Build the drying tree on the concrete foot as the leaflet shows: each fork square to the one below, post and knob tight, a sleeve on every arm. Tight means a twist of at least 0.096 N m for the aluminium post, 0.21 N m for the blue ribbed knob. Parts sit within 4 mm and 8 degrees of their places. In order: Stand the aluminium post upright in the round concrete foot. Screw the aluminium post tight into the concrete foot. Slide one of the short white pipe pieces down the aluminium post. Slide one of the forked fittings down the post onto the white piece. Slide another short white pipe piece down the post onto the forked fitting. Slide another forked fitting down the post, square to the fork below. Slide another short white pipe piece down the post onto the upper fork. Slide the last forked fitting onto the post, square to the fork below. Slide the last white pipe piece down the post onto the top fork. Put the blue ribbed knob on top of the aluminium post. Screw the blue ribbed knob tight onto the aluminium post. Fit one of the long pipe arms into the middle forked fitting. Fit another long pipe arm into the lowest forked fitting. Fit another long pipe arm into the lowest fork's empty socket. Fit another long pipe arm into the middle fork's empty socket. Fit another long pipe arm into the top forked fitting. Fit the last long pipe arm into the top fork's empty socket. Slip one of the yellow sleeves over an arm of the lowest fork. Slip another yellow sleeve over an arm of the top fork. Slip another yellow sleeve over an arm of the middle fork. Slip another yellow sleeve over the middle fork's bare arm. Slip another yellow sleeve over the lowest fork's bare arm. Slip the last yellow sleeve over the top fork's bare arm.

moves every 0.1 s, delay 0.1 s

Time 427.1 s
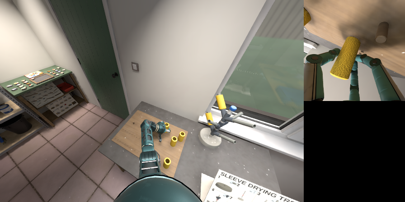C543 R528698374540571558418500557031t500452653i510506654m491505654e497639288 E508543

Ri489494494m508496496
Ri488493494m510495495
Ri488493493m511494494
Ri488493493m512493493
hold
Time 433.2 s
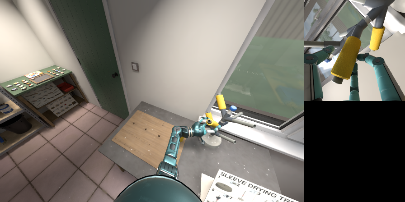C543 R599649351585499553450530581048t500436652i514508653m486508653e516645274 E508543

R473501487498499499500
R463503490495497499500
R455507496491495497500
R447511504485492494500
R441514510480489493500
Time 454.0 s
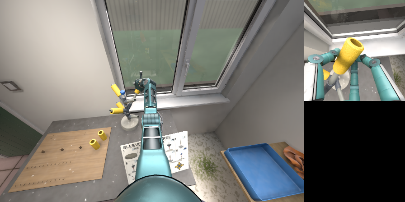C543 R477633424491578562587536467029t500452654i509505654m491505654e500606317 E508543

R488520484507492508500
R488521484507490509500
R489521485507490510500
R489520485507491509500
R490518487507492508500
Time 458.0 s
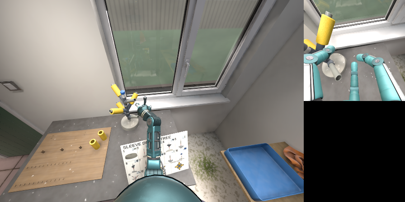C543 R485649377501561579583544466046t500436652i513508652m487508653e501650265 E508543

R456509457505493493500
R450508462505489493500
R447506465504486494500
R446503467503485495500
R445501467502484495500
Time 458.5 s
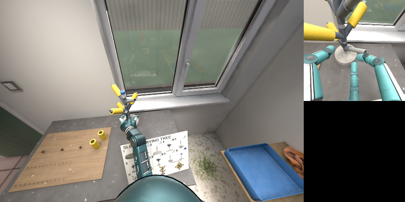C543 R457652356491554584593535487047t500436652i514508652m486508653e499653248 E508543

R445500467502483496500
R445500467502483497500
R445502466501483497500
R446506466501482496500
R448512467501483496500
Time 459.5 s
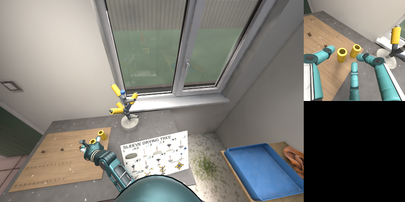C543 R404673325459552575591513540047t500436652i514508652m486508653e494653247 E508543

R487551502505497491500
R494539503503499493500
R498523503502500495500
R500511501
hold
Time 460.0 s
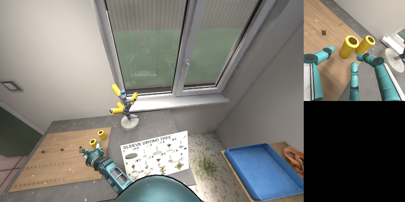C543 R401690326464551578591500542047t500436652i514508652m486508653e490652249 E508543

R500501500
hold
hold
hold
R498503506
R494507512
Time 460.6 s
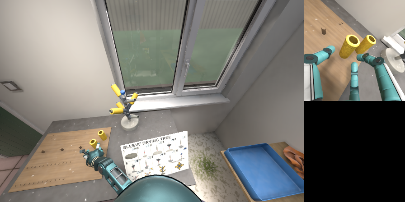C543 R401691326463552577590500543047t500436652i514508652m486508653e489652250 E508543

R491512518
R489515521
R490512519
R494508513
R498504507
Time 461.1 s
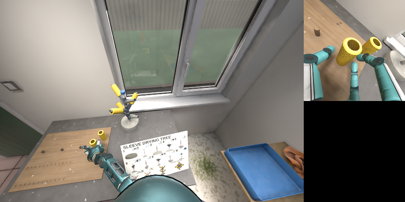C543 R396697336463552578591500542047t500436652i514508652m486508653e481649258 E508543

R499501502
R499500500
hold
hold
hold
Rt500521500i494497500m506496499
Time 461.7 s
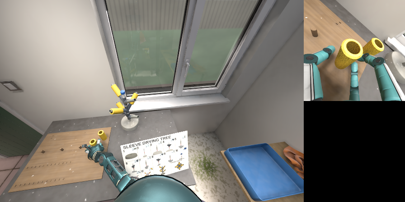C543 R395698337463552577591500542047t500436652i514508652m486508653e480648259 E508543

hold
Rt500519500
Rt500517499i495497500m505497500
Rt500518498i493496499m507496499
Ri492495498m508495498
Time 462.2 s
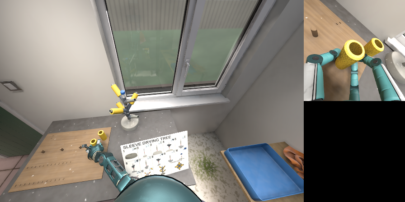C543 R395698337463552577591500543031t500453654i511506654m489506654e480648259 E508543

Ri489494495m511494495
Ri488493493m512493493
Ri489494494m511494494
hold
hold
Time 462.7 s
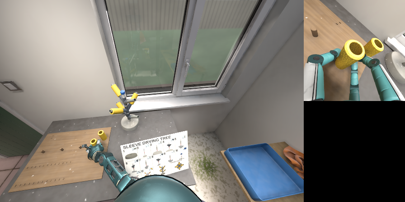C543 R395698337463552577591500543030t500453654i510506655m490506655e480648259 E508543

R500496500
R499490500501499499500
R499481500505497498500
R499473498509494496500
R499467496516490491500
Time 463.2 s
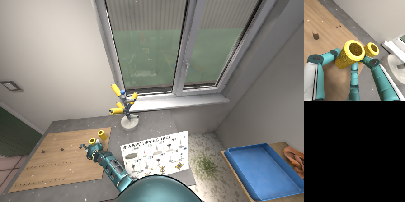C543 R395690336461547579588494547030t500453654i509505655m490506655e482649257 E508543

R500463495522486486500
R501464494527483483500
R503467494529481480500
R505471495528481478500
R508476497526482476500
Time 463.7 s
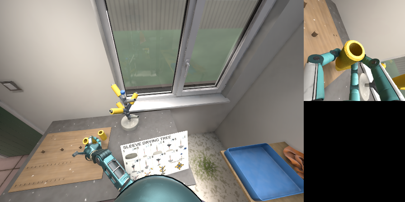C543 R396671333446523581559441556030t500453654i509505655m490506655e487651253 E508543

R510482501525482474500
R513487504523482472500
R515491507521482471500
R517493509519482470500
R520494511518481469500
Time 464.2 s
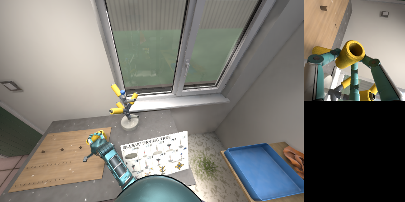C543 R403664335431524568499405532030t500453654i509505655m490506655e487651256 E508543

R524495512517480469500
R528495511515479469500
R528495510513480471500
R518497507508487482500
hold
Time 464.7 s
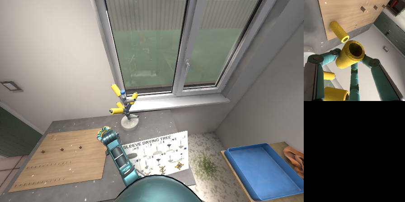C543 R416662340427546551446416499030t500453654i509505655m490506655e485649262 E508543

R499500500500500499500
hold
hold
R517498505505490487500
R535497510510479474500
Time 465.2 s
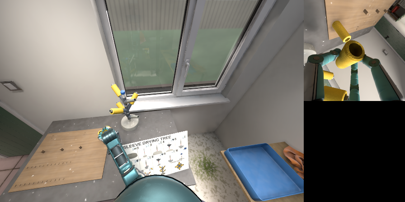C543 R419662340428550548439421492030t500453654i509505655m490506655e485648264 E508543

R544495512510475470500
R546494511509474469500
R548490509508475468500
R551484507508476468500
R553479505507477466500
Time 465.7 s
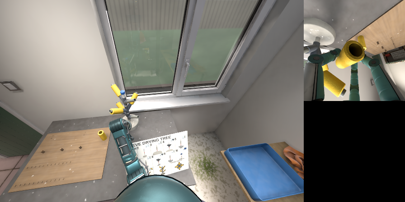C543 R445658345449581528421469448030t500453654i509505655m490506655e485645272 E508543

R554475504505479464500
R553476506503480464500
R550481511502481464500
R545489519500482466500
R537497526498483469500
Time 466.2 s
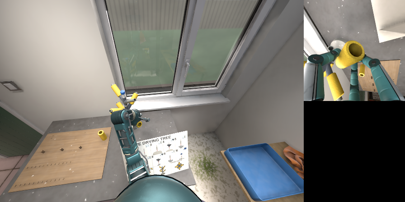C543 R474648350500597522443519420030t500453654i509505655m490506655e484641280 E508543

R525505527498485476500
R511510524499489484500
R502509516500494491500
R497506507
R497503502
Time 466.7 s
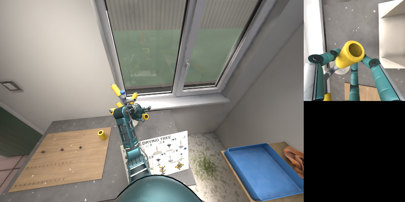C543 R481652361523595521464529411030t500453654i509505655m490506655e483640283 E508543

hold
hold
R499502501501500501500
R497503501
R496503501
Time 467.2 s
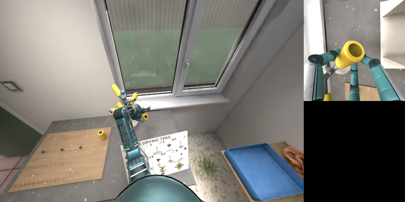C543 R481653361522595522464529411030t500453654i509505655m490506655e483640282 E508543

R496504503
R494506505
R491510508
R487513511500500501500
R484515513
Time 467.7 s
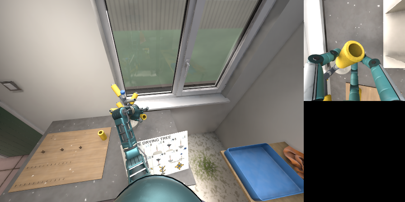C543 R476657365522595522464529411030t500453654i509505655m490506655e482639283 E508543

R483517514
R483518513
R483517513
R484516513
R485514512
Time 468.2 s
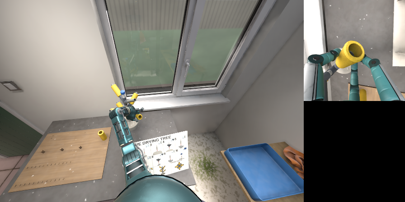C543 R467667372522595522464529411030t500453654i509505655m490506655e477635287 E508543

R487512510
R491508507
R495506504
hold
hold
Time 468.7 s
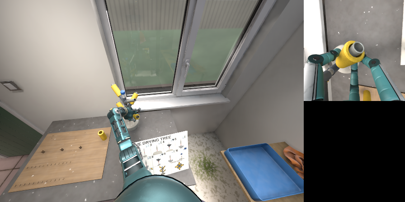C543 R463671376522595522464529411030t500453654i509505655m490506655e475632290 E508543

R500500500
hold
Rt500492500i502501500m498501500
Rt500480498i504502500m496502500
Rt500480498i505503500m495503500
Rt500481497i503502500m497502500
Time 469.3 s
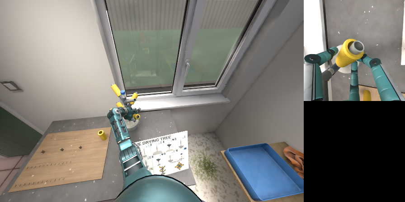C543 R462671376522595522464529411045t500436653i512507654m487507655e475632290 E508543

Rt500495500i500500501m500500501
Rt500503500i499500499m501500499
Rt500507501
Ri500500498m500500498
hold
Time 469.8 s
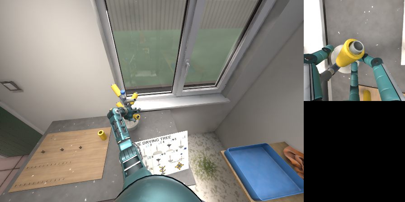C543 R462671376522595522464529411046t500435652i512507653m487507653e475632290 E508543

Rt500501500
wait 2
R499495499i501500500
R498489497t500501500
R495480495
R491476493502500501500
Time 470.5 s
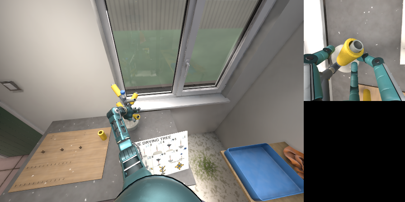C543 R462668375522595522464529411046t500436652i513508653m487508653e474632290 E508543

R483480489506501506500m499500500
R475491484510502511500
R466505478513503516500
R459518474513505521500
R454526472510506523500
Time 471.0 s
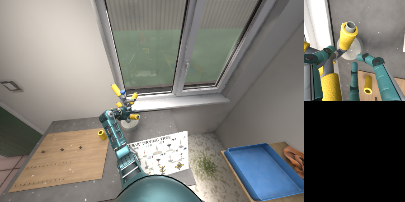C543 R448663366504592538454535419047t500437652i513508653m486508653e474639278 E508543

R452529472508505524500
R453534473508504525500
R456536475508502527500
R461536473508499529500
R466534471509497530500
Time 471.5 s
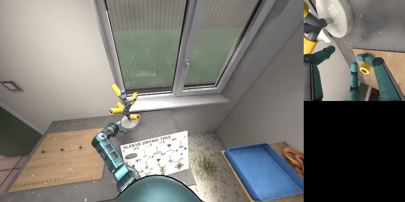C543 R421681352466577553435521427047t500437652i513508653m486508653e479647262 E508543

R468528472508497528500
R470519477506496524500
R476511486504496517500
R484506493502498511500
R491502498
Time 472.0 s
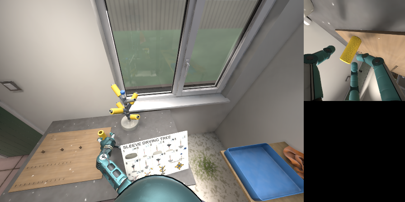C543 R405691341435549558434502425047t500437652i513508653m486508653e482650255 E508543

R497500500500500502500
hold
hold
hold
R496503504
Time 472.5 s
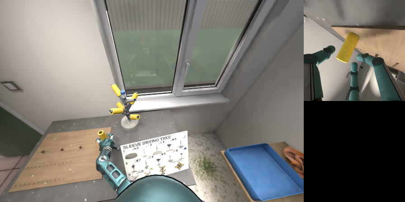C543 R403691340433547558434500425047t500437652i513508653m486508653e482650255 E508543

R490507509
R485511515
R482513517500499499500
R484511514
R489508510
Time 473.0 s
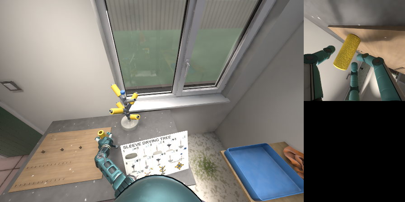C543 R396696347433547557435500424047t500437652i513508653m486508653e471644264 E508543

R495504505
R498501502
R500500500
hold
hold
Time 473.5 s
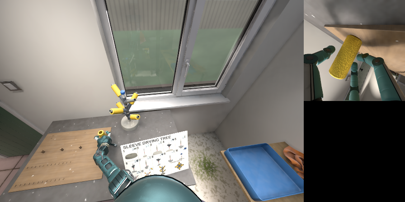C543 R394698349433547557435500424047t500437652i513508653m486508653e468642266 E508543

Rt500513500i494496500m506496500
Rt500521500
Rt500519500
Rt500517500m503498499
Rt500518499i495497498m505497498
